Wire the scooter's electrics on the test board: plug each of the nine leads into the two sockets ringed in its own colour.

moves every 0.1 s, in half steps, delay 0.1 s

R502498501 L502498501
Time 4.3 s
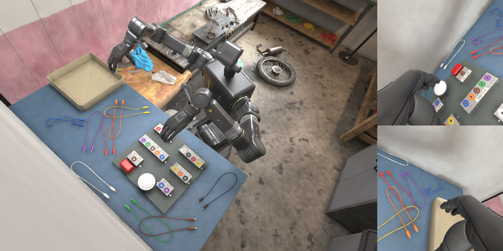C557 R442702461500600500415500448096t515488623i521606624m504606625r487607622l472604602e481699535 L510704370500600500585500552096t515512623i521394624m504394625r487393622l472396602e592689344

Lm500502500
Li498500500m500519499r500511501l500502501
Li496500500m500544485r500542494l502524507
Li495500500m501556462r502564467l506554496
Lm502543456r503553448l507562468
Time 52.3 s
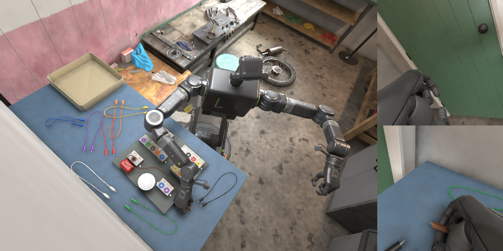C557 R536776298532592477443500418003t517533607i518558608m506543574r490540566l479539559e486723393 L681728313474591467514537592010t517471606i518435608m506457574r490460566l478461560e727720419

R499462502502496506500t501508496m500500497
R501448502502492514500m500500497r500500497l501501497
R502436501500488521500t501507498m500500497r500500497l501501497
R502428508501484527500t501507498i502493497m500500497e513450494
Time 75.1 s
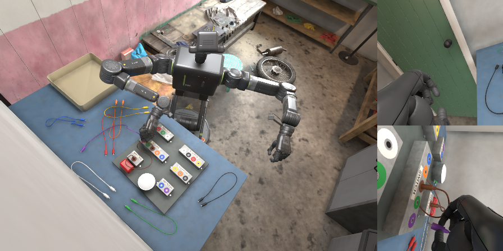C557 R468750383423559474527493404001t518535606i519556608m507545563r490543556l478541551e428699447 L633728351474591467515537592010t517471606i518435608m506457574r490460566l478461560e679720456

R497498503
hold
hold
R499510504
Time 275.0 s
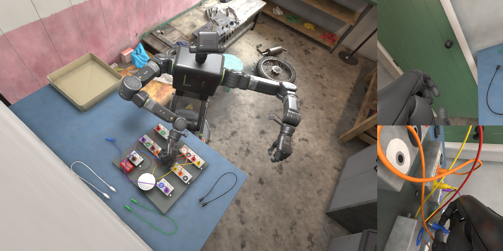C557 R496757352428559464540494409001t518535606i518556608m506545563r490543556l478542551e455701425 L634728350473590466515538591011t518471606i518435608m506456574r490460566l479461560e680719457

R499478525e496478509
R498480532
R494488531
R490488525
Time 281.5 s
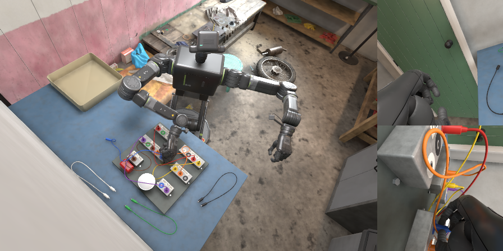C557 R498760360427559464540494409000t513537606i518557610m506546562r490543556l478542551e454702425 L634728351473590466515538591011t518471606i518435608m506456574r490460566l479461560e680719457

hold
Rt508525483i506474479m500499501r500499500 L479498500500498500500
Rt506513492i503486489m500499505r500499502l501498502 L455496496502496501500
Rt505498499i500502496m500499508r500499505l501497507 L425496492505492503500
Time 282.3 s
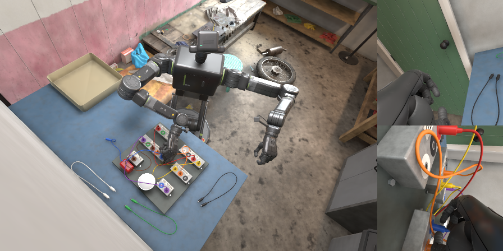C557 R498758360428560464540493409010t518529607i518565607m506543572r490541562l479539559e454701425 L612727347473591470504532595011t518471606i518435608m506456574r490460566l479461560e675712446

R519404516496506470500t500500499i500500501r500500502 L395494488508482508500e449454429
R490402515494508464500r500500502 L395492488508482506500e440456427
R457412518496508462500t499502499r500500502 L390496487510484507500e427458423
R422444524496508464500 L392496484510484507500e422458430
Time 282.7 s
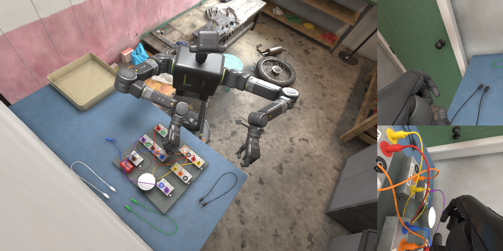C557 R500740363441573465533482407012t518528607i517566608m506543574r490541564l479539559e449694430 L589727343472592472491526596011t518471606i518435608m506456574r490460566l479461560e665703430

R398468528494508464500r500499501 L392496484510484507500
R388482531494508464500e400532596 L394494486510484506500
R387486534495508466500e407536607 L395494488510484506500
R387486534495508466500e420536614 L395492488508484506500
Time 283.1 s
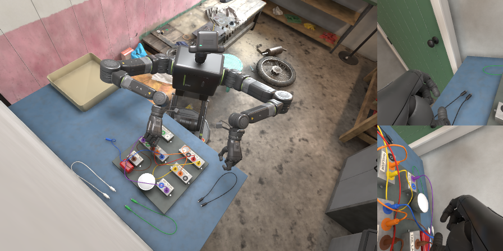C557 R483734368458584466523473406011t517528606i518566608m506543574r490540566l479539559e428698447 L570726340470592476480518596011t518471606i518435608m506456574r490460566l479461560e647695416

R389488533495508466500 L397498487508484508500
R391486532495508466500 L396496485508484508500
R389490533497506468500 L398498485510484507500
R388486531497506468500 L398496485510484506500
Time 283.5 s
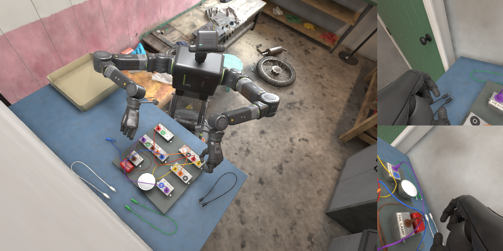C557 R457732375480591464508465407011t517528606i518566608m506543574r490540566l479539559e413706471 L544726336468592479466510594011t518471606i518435608m506456574r490460566l479461560e625690406

R391486532495508466500 L401494486508484506500e384494487
R391488532495508466500 L414494489506486507500
R395488531495508468500 L431496490505488505500
R408486528496506472500 L452498493503492503500
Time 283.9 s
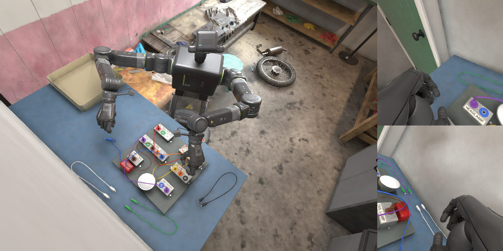C557 R433730381502593462494462408011t517528606i518566608m506543574r490540566l479539559e408715492 L524725333466592481456502590011t518471606i518435608m506456574r490460566l479461560e602690402

R423490523498506478500 L470498496501496504500
R449492516498504486500 L489496499
R468494511498502492500
R487496506 L504498501500500500500
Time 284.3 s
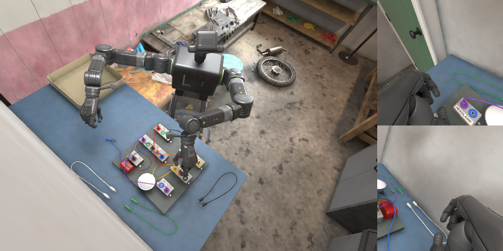C557 R419728385514591460485462409011t517528606i518566608m506543574r490540566l479539559e408718500 L517725331465592482453500588011t518471606i518435608m506456574r490460566l479461560e592691402

hold
R502498501500500500500
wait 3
R505496503 L504496501
R509496502 L506496500
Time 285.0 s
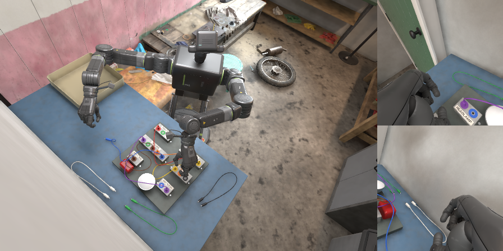C557 R417728385515590460485462409011t517528606i518566608m506543574r490540566l479539559e408719501 L518725331466592482453500588011t518471606i518435608m506456574r490460566l479461560e592691402

L506496500
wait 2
R502498501
L503498503 B500501494
B500503484
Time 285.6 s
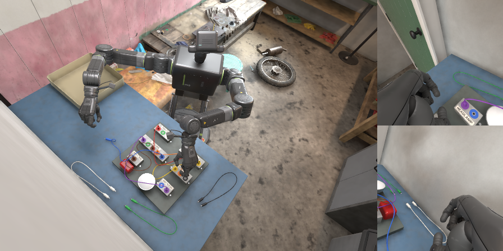C557 R418728385515590460485462409011t517528606i518566608m506543574r490540566l479539559e408719501 L518725331465592482453500588011t518471606i518435608m506456574r490460566l479461560e592691402

B501505472
B501507461
B501509451
L499498504 B502513440
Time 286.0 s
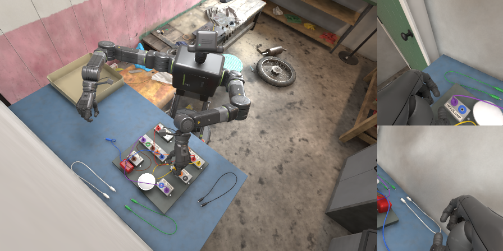C557 R412728394512591459478462410011t517528606i518566608m506543574r490540566l479539559e410719511 L508725333464592484460500592011t518471606i518435608m506456574r490460566l479461560e587691398

B502516431
B503520421
B507525408
B509527401
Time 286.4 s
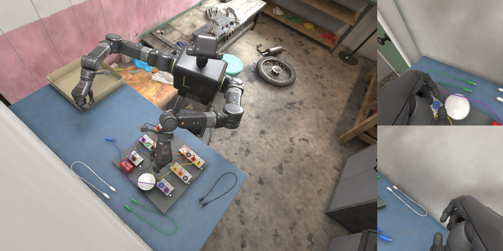C557 R400728415505591459465463414011t517528606i518566608m506543574r490540566l479539559e418720537 L485726339462592491475499597010t518471606i518435608m506456574r490460566l479461560e574688395

B508523409
B505515423
B504511429
B503509432
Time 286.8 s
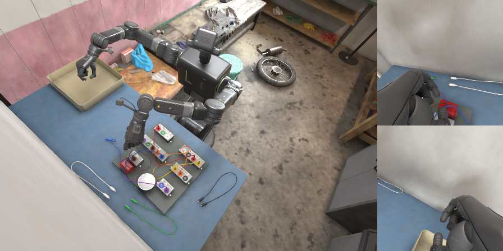C557 R392728457493590457443462428011t517528606i518566608m506543574r490540566l479539559e438719561 L453724361461592500502500600010t518471606i518435608m506456574r490460566l479461560e551691385

B502507439
B500506446
B500505455
B500505466
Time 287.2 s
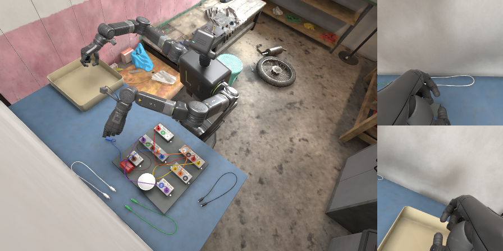C557 R389728485486590460430462440011t517528606i518566608m506543574r490540566l479539559e456719580 L431724379462592508521500598010t518471606i518435608m506456574r490460566l479461560e533691385

B501504477
B500502489
hold
hold
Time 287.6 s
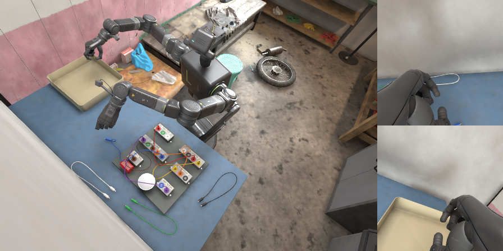C557 R390728496483591461425462445011t517528606i518566608m506543574r490540566l479539559e464719586 L424725387463592511528500596010t518471606i518435608m506456574r490460566l479461560e526691386

hold
hold
hold
hold
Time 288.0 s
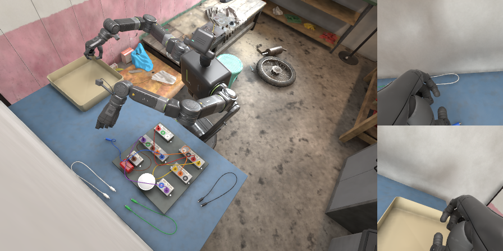C557 R390728496483590461425462445011t517528606i518566608m506543574r490540566l479539559e464719586 L424725388463592511528500596010t518471606i518435608m506456574r490460566l479461560e527691386

hold
L504500501
L505518503
L505540505
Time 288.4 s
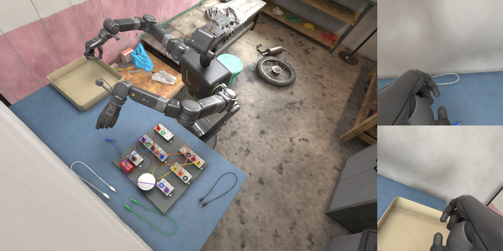C557 R390728496483590461425462445011t517528606i518566608m506543574r490540566l479539559e464719586 L424725388462592511528500596010t518471606i518435608m506456574r490460566l479461560e527691386

L505572509
L506594515e494538487
L509608516e496542487
L508602514e495546489
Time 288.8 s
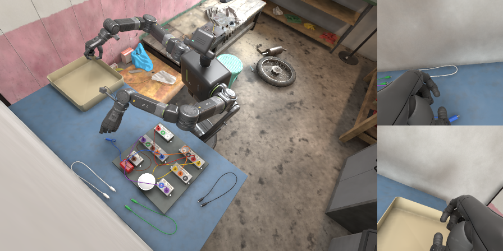C557 R390728496483590461425462445011t517528606i518566608m506543574r490540566l479539559e464719586 L425739389463592511528500596010t518471606i518435608m506456574r490460566l479461560e526697383

L507590510500502500500e490542494
L504576507e491536498
L503552503e494526500
L505532503
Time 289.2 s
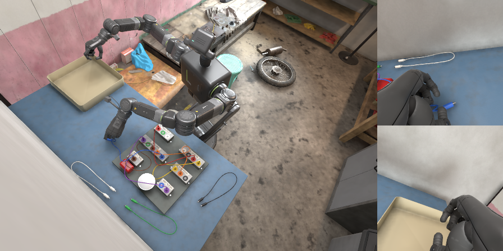C557 R390728496483590461425462445011t517528606i518566608m506543574r490540566l479539559e464719586 L426761392463592511529500596010t518471606i518435608m506456574r490460566l479461560e525705381

L504514501
hold
hold
hold
L496504493500496500500
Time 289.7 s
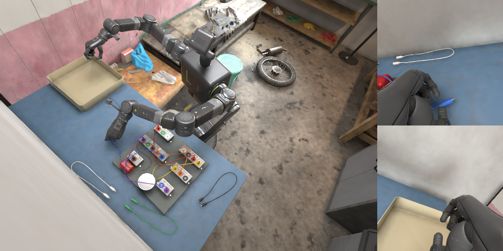C557 R390728496483590461425462445011t517528606i518566608m506543574r490540566l479539559e464719586 L426764392463592511529500596010t518471606i518435608m506456574r490460566l479461560e525708381

L490514488500494500500
L487518485500492500500
L489518484501492502500
L495526491
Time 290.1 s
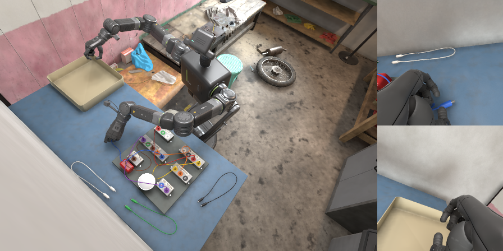C557 R390728496483590461425462445011t517528606i518566608m506543574r490540566l479539559e464719586 L424767390463592510525500597010t518471606i518435608m506456574r490460566l479461560e523710383

L499534496500498500500
L502532499
L504526499
L504518499
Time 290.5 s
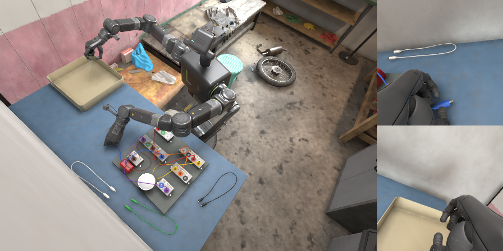C557 R390728496483590461425462445011t517528606i518566608m506543574r490540566l479539559e464719586 L423773389462592509523500597010t518471606i518435608m506456574r490460566l479461560e521714384

L502512499e497504505
L502504499e495498505
hold
hold
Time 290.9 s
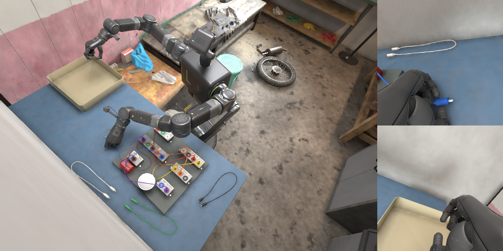C557 R390728496483590461425462445011t517528606i518566608m506543574r490540566l479539559e464719586 L423776389462592509523500597010t518471606i518435608m506456574r490460566l479461560e521715384

hold
hold
L502500499
hold
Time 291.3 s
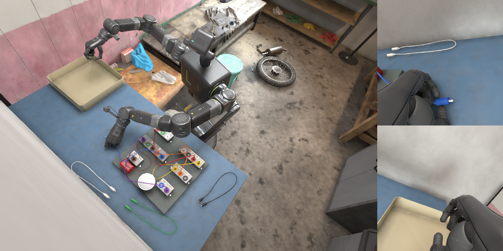C557 R390728496483590461425462445011t517528606i518566608m506543574r490540566l479539559e464719586 L423777389462592509523500597010t518471606i518435608m506456574r490460566l479461560e521715384

L502500501
hold
hold
hold
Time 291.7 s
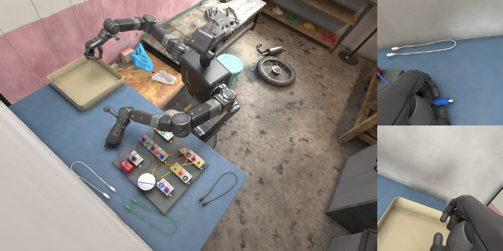C557 R390728496483590461425462445011t517528606i518566608m506543574r490540566l479539559e464719586 L423777389462592509523500597010t518471606i518435608m506456574r490460566l479461560e521715384

Lt499496500i500505500
L502498499
hold
Lt500498500i501505500
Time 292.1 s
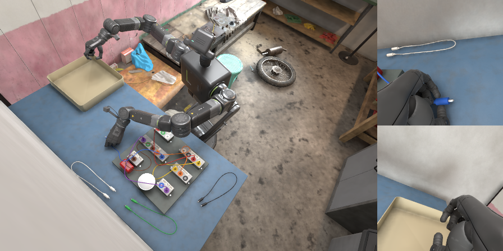C557 R390728496483590461425462445011t517528606i518566608m506543574r490540566l479539559e464719586 L423777389462592509523500597005t517468606i518439608m506456574r490460566l479461560e521715384

L504498499t500498500i500505500
L504496499i500501500
L502492499t500499499i500503499l500500499
L502484499t501495497i501506497m500500497r500500497l500500497
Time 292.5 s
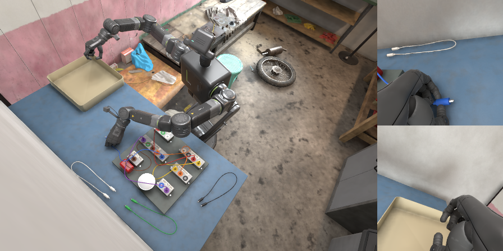C557 R390728496483590461425462445011t517528606i518566608m506543574r490540566l479539559e464719586 L423777389462592509523500597003t517467607i518441608m506456574r490460566l479461560e521715384

L504472499498502501500t501496498i501505497l501500497
L507462496494506502500t501497499i501504498m500500497r500500497
L509454493488514503500m500500497r500500497l501499497
L512448492482522503500m500500497
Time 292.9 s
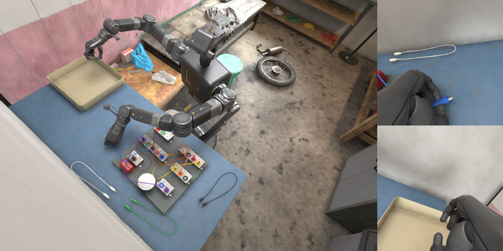C557 R390728496483590461425462445011t517528606i518566608m506543574r490540566l479539559e464719586 L423771388462592508526503596001t518466606i519443607m507456571r490460563l479461557e522713383

L518446489480526502500t500497499m500500497r500500497e526460480
L522446483478528502500m500500497r500499498l500499498e531458477
L526446480476530503500
L526448480476530503500
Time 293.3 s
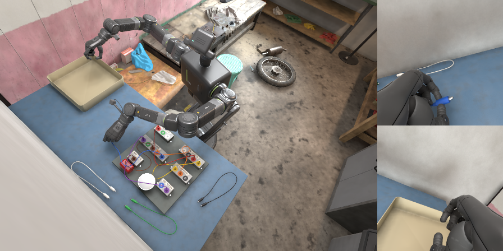C557 R390728496483590461425462445011t517528606i518566608m506543574r490540566l479539559e464719586 L427760385462592501544518588001t518466606i519443607m507456567r490460560l479460554e528705378

L525446478478528502500m500499499r500499499
L527446478478530502500
L531450477476530503500e549468474
L532450474476530505500
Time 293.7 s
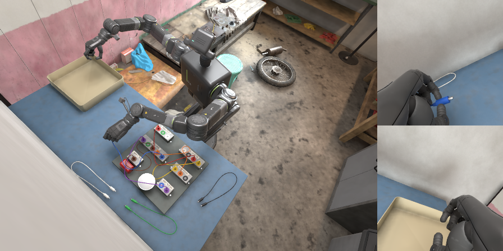C557 R390728496483590461425462445011t517528606i518566608m506543574r490540566l479539559e464719586 L432749381460591493562532572002t518466606i519443607m507456566r490459559l479459553e538699372

L534454472478528504500
L535456469476528503500
L539464468476530503500
L540468466478530502500e566486475
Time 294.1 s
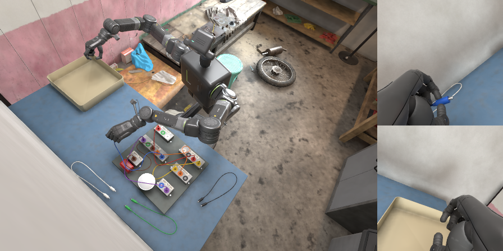C557 R390728496483590461425462445011t517528606i518566608m506543574r490540566l479539559e464719586 L438741375456589487573544553002t518466606i519443607m507455566r490459559l479459553e550694366

L542474463478530502500
L544478463476530503500
L547486460476530503500
L546488458478528502500
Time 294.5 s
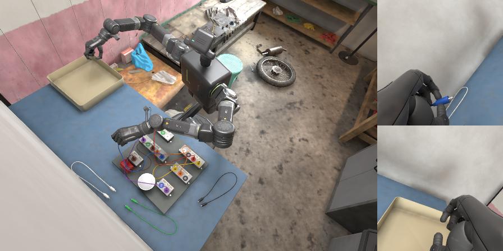C557 R390728496483590461425462445011t517528606i518566608m506543574r490540566l479539559e464719586 L447735367451585481582552524002t518466606i519443607m507455566r490459559l479459553e564692361

L547490460478528504500e565500488
L549494459476530505500e562496493
L548496457476530503500e555494497
L548496457478528502500e551486503
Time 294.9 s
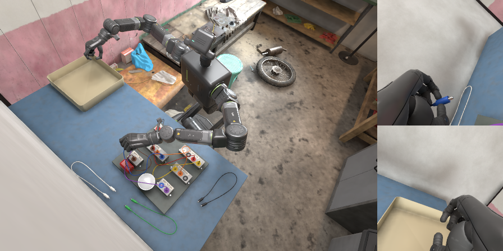C557 R390728496483590461425462445011t517528606i518566608m506543574r490540566l479539559e464719586 L457733358445580478583556497002t518466606i519443607m507455566r490459559l479459553e579693358

L548498457478528502500
L548498457476530503500
L546500458476530503500
L546500458476530503500
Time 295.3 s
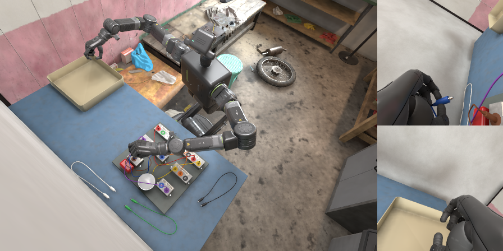C557 R390728496483590461425462445011t517528606i518566608m506543574r490540566l479539559e464719586 L466733349439575476578554470002t518466606i519443607m507455566r490459559l479459553e588690359

L548502457476530503500e529508498
L549504459478528502500e529526492
L549506459477528500500e526532491
L546504458478530502500e520536490
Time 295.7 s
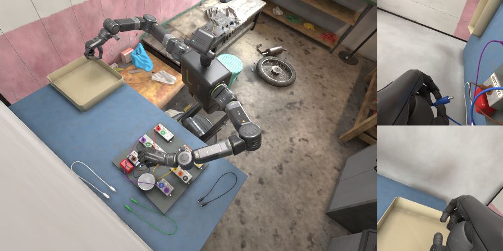C557 R390728496483591461425462445011t517528606i518566608m506543574r490540566l479539559e464719586 L476734340432570477568548445002t518466606i519443607m507455566r490459559l479459553e595691359

L546502458476530503500i501504499r500499499e515542487
L548506457476530503500m500500499l500500499e514540490
L546506458476528503500i500504499e503538489
L545508459476528503500i500504498e497534490
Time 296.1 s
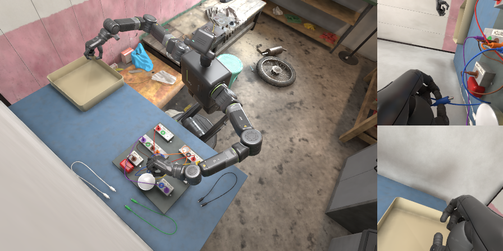C557 R390728496483590461425462445011t517528606i518566608m506543574r490540566l479539559e464719586 L486735332427565481553537424002t518466606i519443608m507455565r490458558l479459553e599700357

L541514462476530503500t500496499e492532492
L538518466476530503500
L530530475477530500500t500496498
L520534484478528502500t500495498i501505498r499500499
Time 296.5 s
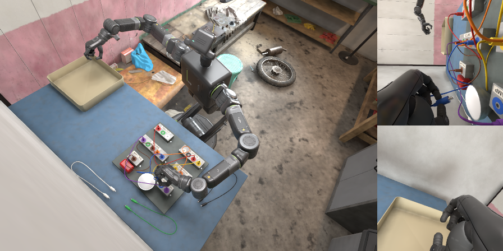C557 R391728496483591461425462445011t517528606i518566608m506543574r490540566l479539559e464719586 L493738325423562485537525410001t518466606i518443608m507455565r490458558l478459552e597706355

L512538490480526502500m500500499l500499499
L505538496482520501500t500496498i501504498l500499500
L502532499488514501500m499500500
L502524499492510500500m500500501r500500501l501500501
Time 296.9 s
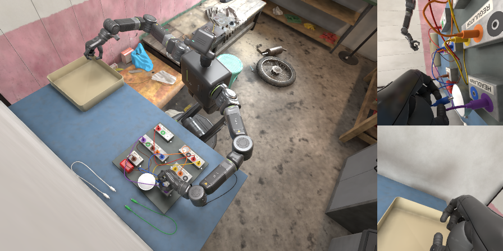C557 R390728496483591461425462445011t517528606i518566608m506543574r490540566l479539559e464719586 L496747322420559491518509402001t518466606i519443608m507455564r490458557l478458552e591709354

L502512501
hold
hold
hold
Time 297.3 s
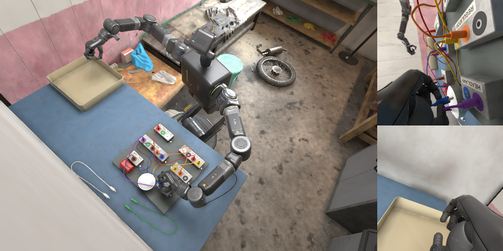C557 R391728496483590461425462445011t517528606i518566608m506543574r490540566l479539559e464719586 L496750322419559492515507401001t518466606i519443608m507455565r490458558l478459553e590710354

hold
hold
L501498502
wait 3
L493510504
L487524506
L488526503
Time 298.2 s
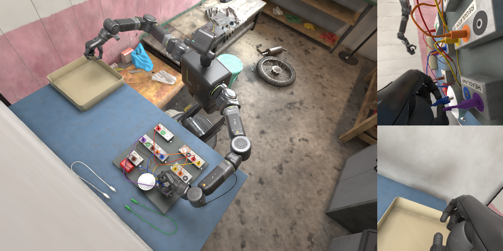C557 R391728496483590461425462445011t517528606i518566608m506543574r490540566l479539559e464719586 L495751323419559492515507401001t518466606i519443608m507455565r490458558l478459553e589710354

L496522501
L502514501
L504510501
L502508501
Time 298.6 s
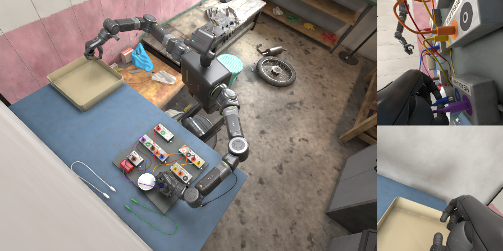C557 R390728496483591461425462445011t517528606i518566608m506543574r490540566l479539559e464719586 L494756323419559492515507401001t518466606i519443608m507455565r490458558l478459553e588712353

L502506501
L502502501
L506498500
L509498502
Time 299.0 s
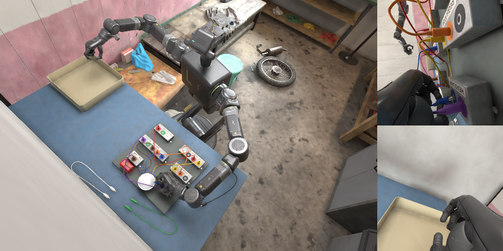C557 R391728496483590461425462445011t517528606i518566608m506543574r490540566l479539559e464719586 L494757323419559492515507401001t518466606i519443608m507455565r490458558l478459553e588713353

L511496501
L513496501
L515496502
L518496503
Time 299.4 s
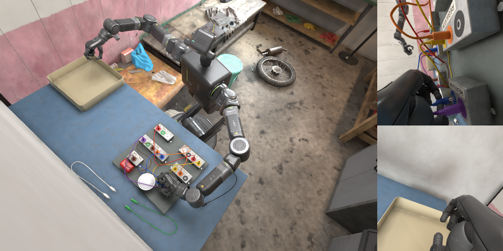C557 R390728496483590461425462445011t517528606i518566608m506543574r490540566l479539559e464719586 L496757323419559492515507401001t518466606i519443608m507455565r490458558l478459553e590713353

L519496503
L513498501
L502498499
L498498501
